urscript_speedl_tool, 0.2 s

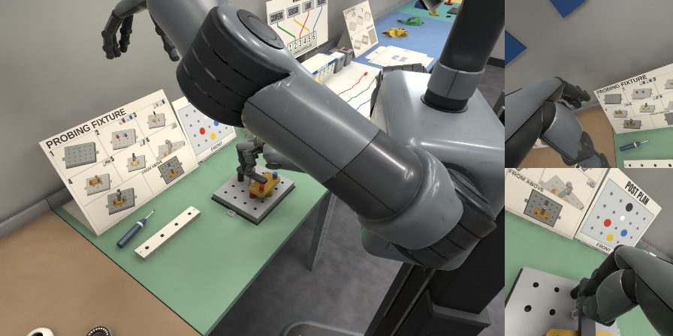R 8 685 848, -3 100 0, -55 -2 83, 2, tips 20 34 122, 23 44 123, 6 59 127, -14 43 57. L -205 251 680, 0 100 0, 98 0 -22, 96, tips 17 13 122, 29 -106 123, 6 -107 125, -18 -107 121. Base. Camera 783, 3 63 78, 100 -4 0

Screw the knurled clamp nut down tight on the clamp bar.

speedl(in_tool([0.000, 0.000, 0.000, 0.00, 0.00, 0.00]), a=5) # right
rq_move(181) # right
set_thumb([-0.010, -0.137, 0.027]) # right
set_index([0.013, 0.138, 0.020]) # right
set_middle([0.000, 0.131, 0.024]) # right
set_ring([0.000, -0.007, 0.024]) # right
speedl(in_tool([0.000, 0.000, 0.000, 0.00, 0.00, 0.00]), a=5) # left
rq_move(0) # left
set_thumb([0.000, 0.000, 0.000]) # left
set_index([0.000, 0.000, 0.000]) # left
set_middle([0.000, 0.000, 0.000]) # left
set_ring([0.000, 0.000, 0.000]) # left
set_base([0.000, 0.000, 0.00])
